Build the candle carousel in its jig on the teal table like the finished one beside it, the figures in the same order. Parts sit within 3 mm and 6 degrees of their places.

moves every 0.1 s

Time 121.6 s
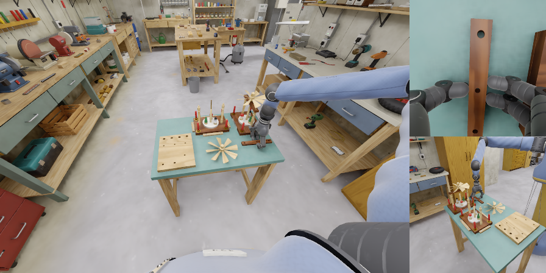C544 R579666411500600500489500599026t500475658i515523660m485524660e651532346

Rt500498500i500500501m500495500
Rt500499500i500499500m500500499
Rt500502499i500498499m500499499
Rt500505498i500497498m500499499
Rm500498499
Rt500505498i500496499m500497499
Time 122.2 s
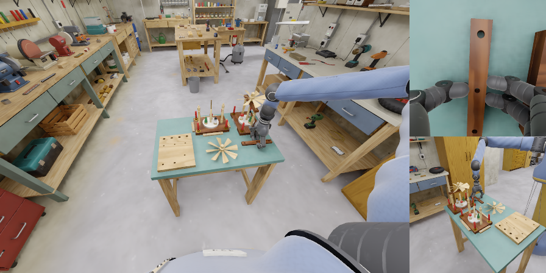C544 R579666411500600500489500599025t500475658i515522660m485523660e651532346

hold
hold
R499491499m500496499
R497482498
R485471497
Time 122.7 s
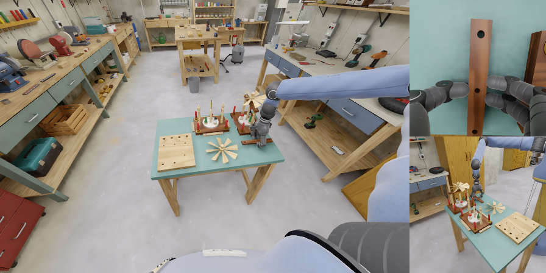C544 R579664411500600500489500599024t500476658i515522660m485522660e652531345

R470463496e488484509
R457459498500499499500e479480517
R449459501e472478522
R447460506e467479525
R448461509499499500500e466480524
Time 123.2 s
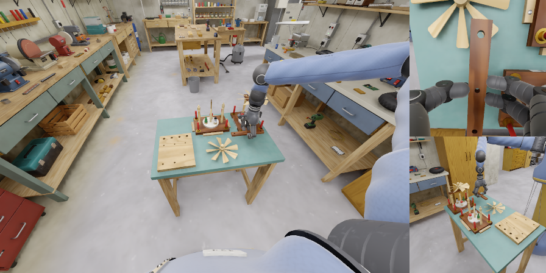C544 R557642411501600501488499599024t500476658i515522660m485522660e640519354

R448462513e463481524
R449462517e460481524
R450462523500499500500e458481523
R452464526e452472521
R454466530e448467518
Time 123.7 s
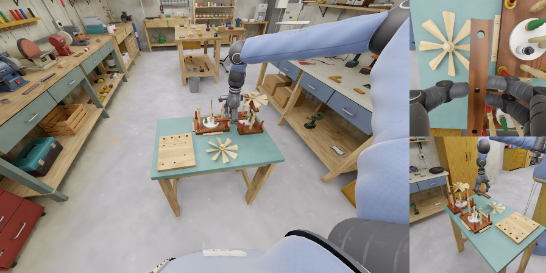C544 R530623422500600500486500599024t500476658i515522660m485522660e618506366

R456465535e448474517
R460468539501499500500e451485516
R463470543e449490516
R469477543e451495515
R475484540e455499514
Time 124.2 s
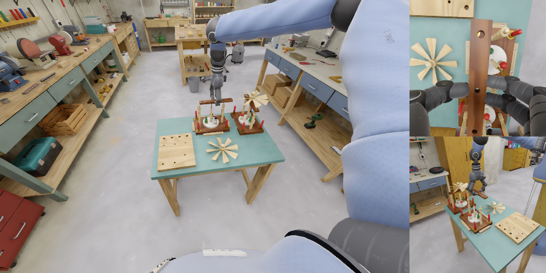C544 R510607443500600499485501599024t500476658i515522660m485522660e590496374

R484494529
R491501518
R497505508501499500500
R499504501
R499503498
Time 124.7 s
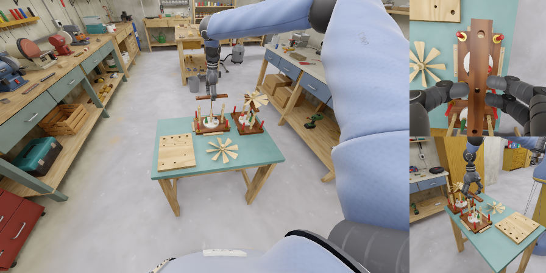C544 R505608453500600500485500599024t500476658i515522660m485522660e581498377

R499501498
hold
hold
R500499499
R500501499501500500500
R500503499502500501500
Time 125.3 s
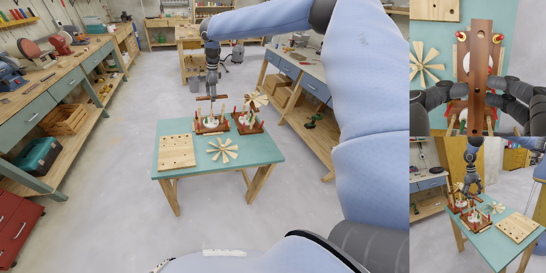C544 R505609453500600500485500599024t500476658i515522660m485522660e581498377

R500504499
R500504499t500504499i500495498
R498504500
R498503499
R499503499
